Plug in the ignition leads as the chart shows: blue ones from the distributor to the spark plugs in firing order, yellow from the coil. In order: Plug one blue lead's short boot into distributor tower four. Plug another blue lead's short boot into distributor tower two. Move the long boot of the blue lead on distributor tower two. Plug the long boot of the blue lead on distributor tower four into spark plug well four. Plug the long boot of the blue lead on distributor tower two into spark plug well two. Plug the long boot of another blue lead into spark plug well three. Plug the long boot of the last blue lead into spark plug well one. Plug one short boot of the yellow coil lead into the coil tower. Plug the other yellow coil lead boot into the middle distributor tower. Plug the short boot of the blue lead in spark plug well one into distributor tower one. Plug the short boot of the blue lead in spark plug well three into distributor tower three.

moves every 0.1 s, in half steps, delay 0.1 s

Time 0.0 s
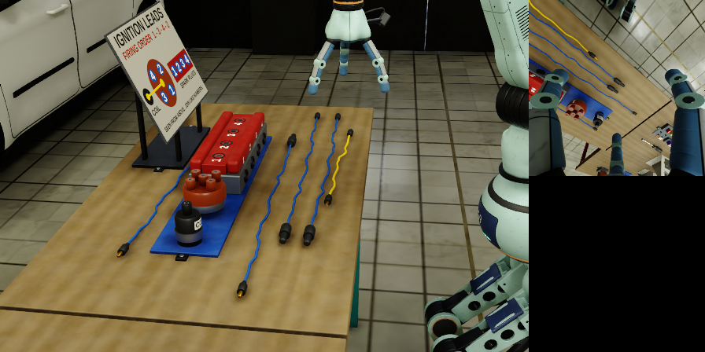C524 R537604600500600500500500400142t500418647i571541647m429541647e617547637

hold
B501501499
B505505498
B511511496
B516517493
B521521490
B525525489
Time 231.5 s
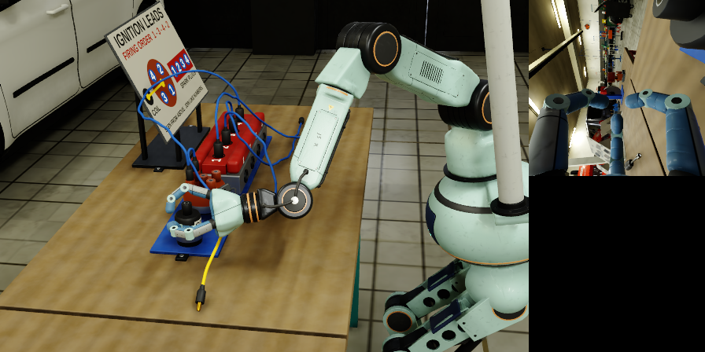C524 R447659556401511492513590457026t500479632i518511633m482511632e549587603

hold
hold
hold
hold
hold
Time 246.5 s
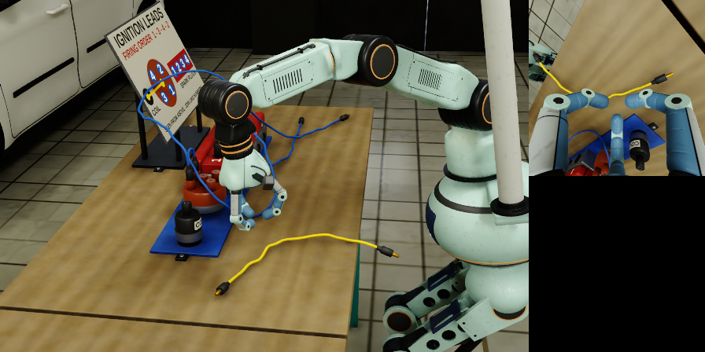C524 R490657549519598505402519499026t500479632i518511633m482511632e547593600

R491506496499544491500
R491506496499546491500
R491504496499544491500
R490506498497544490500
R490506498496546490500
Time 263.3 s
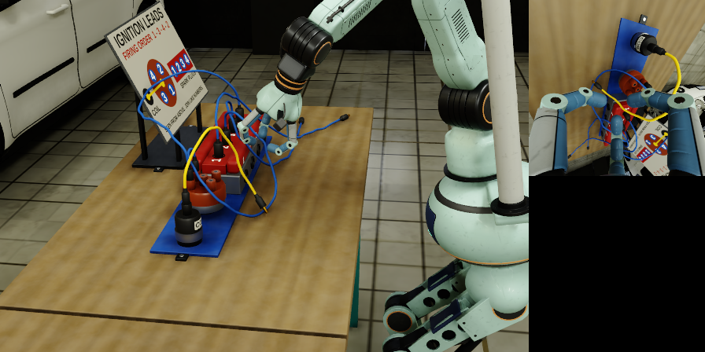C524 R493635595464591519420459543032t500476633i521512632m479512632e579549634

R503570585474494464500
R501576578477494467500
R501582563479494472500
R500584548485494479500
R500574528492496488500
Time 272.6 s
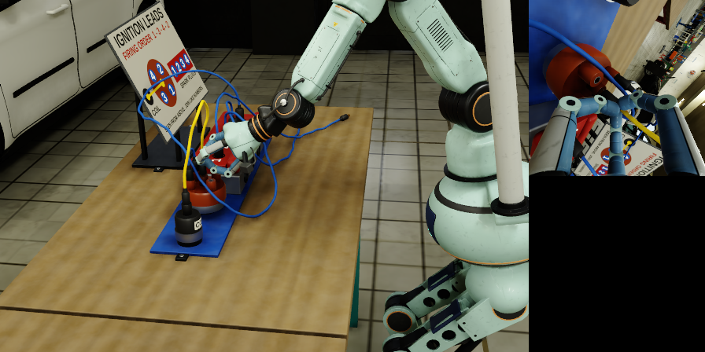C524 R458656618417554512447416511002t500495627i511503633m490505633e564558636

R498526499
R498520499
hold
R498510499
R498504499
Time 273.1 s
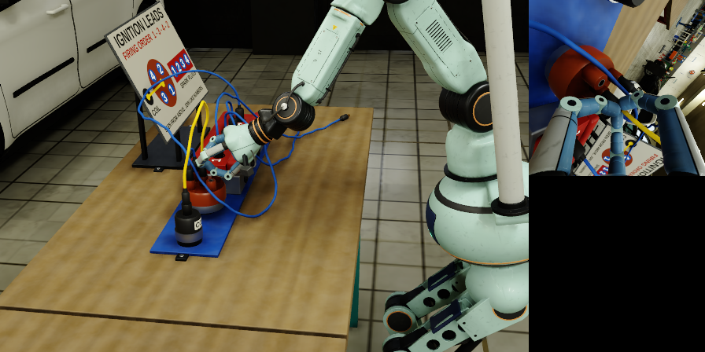C524 R458657618417554512447416511002t500496627i511504633m490506633e563559636

R498498499
R500492500
R500492500
hold
hold
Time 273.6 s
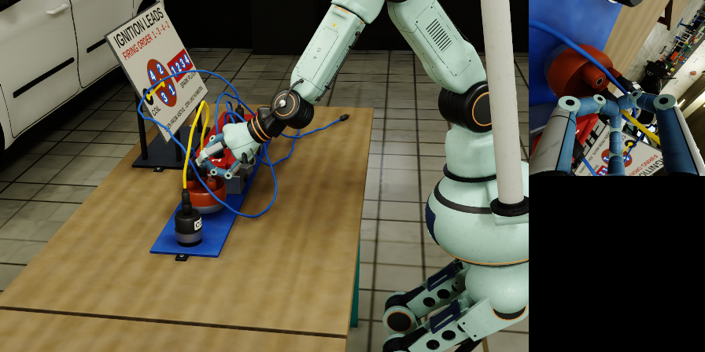C524 R458656618417555512446416511002t500494628i511502633m490503633e563558636

Rt500506498i482494486m518492485
R500500500
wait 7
Rt500506497i482493485
R500498500t500504499i485495488m516493487
R500496500t500495502i494500494m506499493
Rt500487505i505506499m495505498
Rt500485505i508508500m492507499
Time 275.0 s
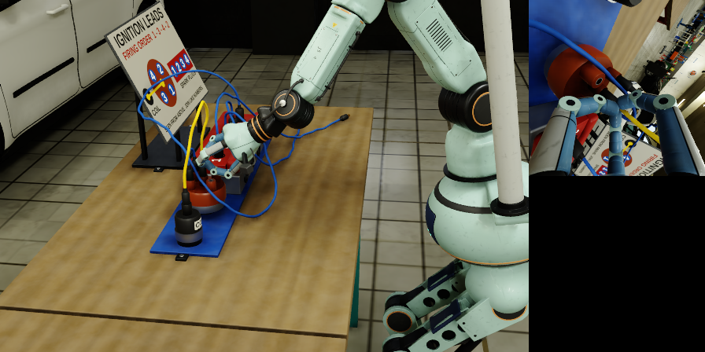C524 R458656618417555512446416511002t500494628i511502633m490503634e564558636

Rt500485505i509509501m491508501
Rt500489503i506505501m494505501
Rt500495501i502502500m498502500
Rt500501499
Rt500503499
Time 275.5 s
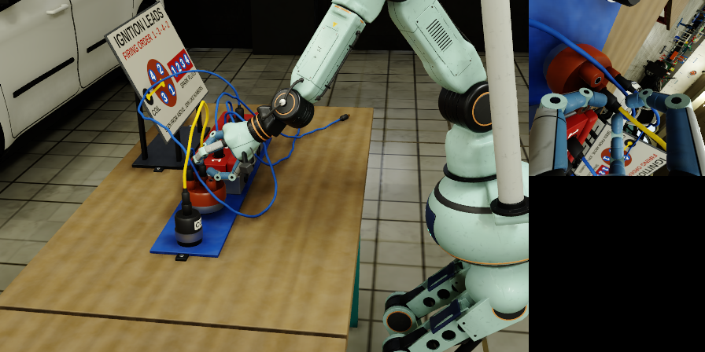C524 R458656618417555512446416511027t500478633i519510633m482511632e564558636

hold
R509490499
R523476496
R540458497500504500500
R552448499500510496500
R562440507498520488500
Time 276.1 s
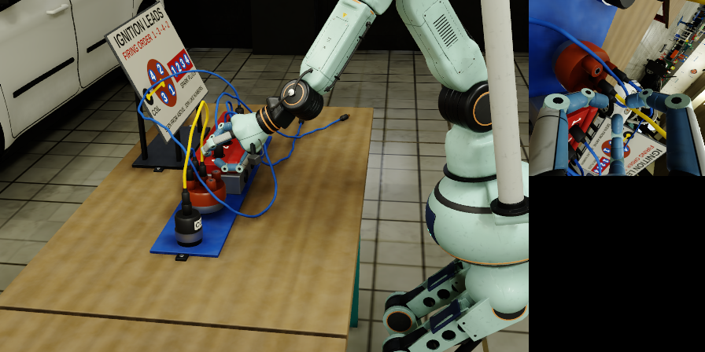C524 R464649617418555514447416513027t500479633i519510633m482511632e569554637

R571434516496530479500
R578436527490532470500
R577444539488528465500
R574452558484524464500
R566460572483520463500
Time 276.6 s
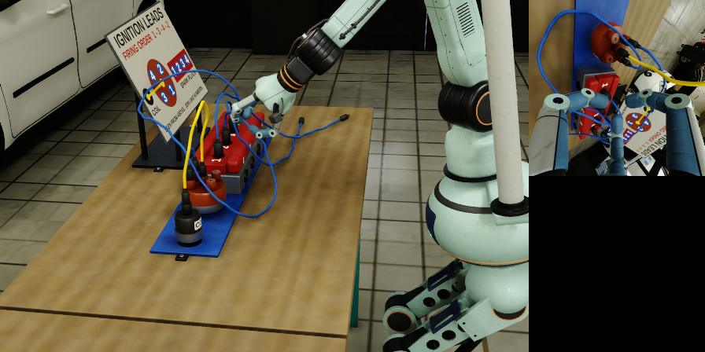C524 R487632627440576527433435535026t500479633i519510633m482511632e592544647

R559468584483516463500
R551476594484512465500
R542480599483506467500
R540484604484500470500
R538488605485494473500
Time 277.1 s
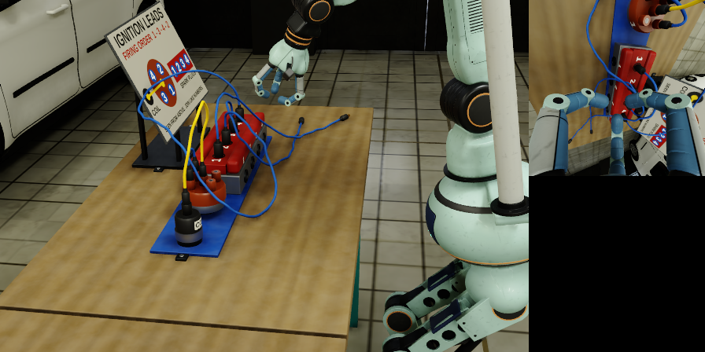C524 R500626649466592519422461549027t500479633i519510633m482511632e602542652

R534490604487488473500
R531494605490482477500
R535500607493478480500
R537504607495474481500
R538510605497468481500
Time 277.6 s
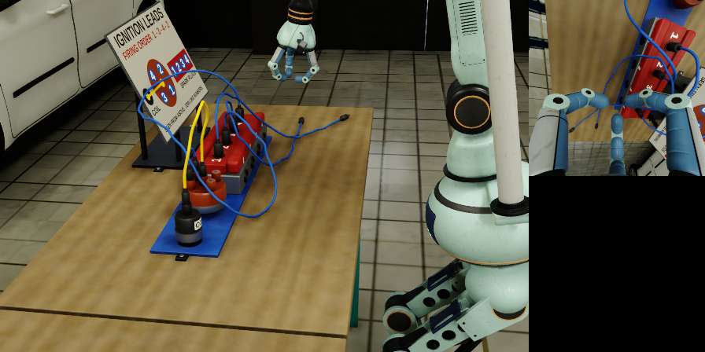C524 R511625678485599504409484538027t500479633i519510633m482511632e602542651

R536518605499464482500
R538524605499462482500
R538530599500460483500
R538536595502458484500
R536540592503456482500
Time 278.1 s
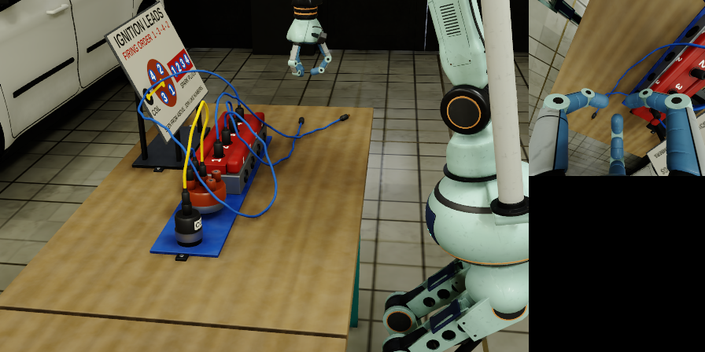C524 R521631705500600499400500503027t500479633i519510633m482511632e592544657

R535544589504456480500
R535546585506458479500
R536548583509458478500
R536546583511458477500
R535548581514460475500
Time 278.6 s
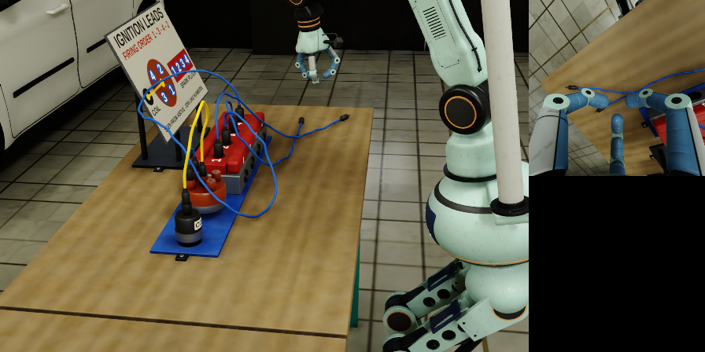C524 R532643728518598506408519465027t500479633i519510633m482511632e581550668

R536550583516462476500
R537552586518462477500
R537554586520462478500
R538558584522464478500
R534562576521470480500
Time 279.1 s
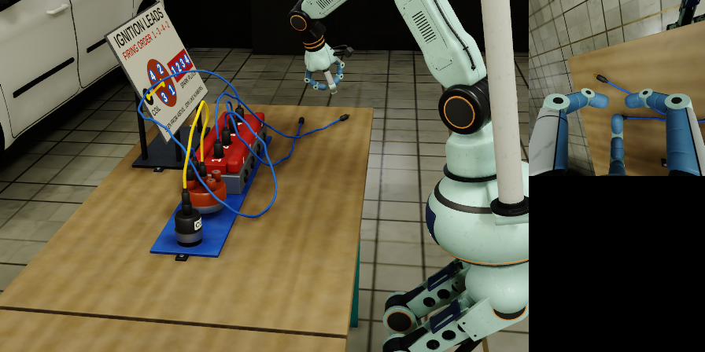C524 R543658754533589531435545439026t500479633i519510633m482511632e573557680

R530566566519474484500
R519564549515482489500
R509556525509490495500
R503538510
R501516503
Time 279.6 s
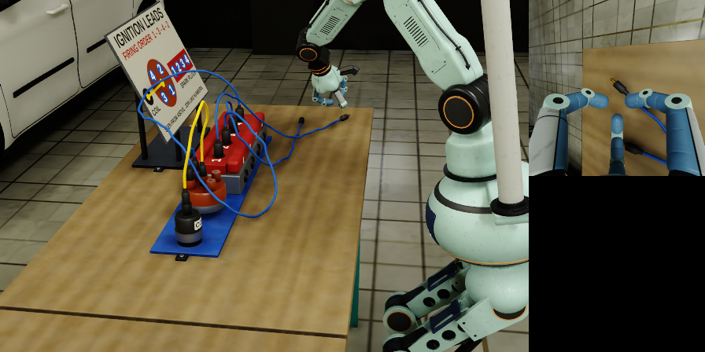C524 R548672765536583543448556436027t500479633i519510633m482511632e568563686

R500504500502500501500
hold
hold
R507510509500502500500
R514522519501504498500
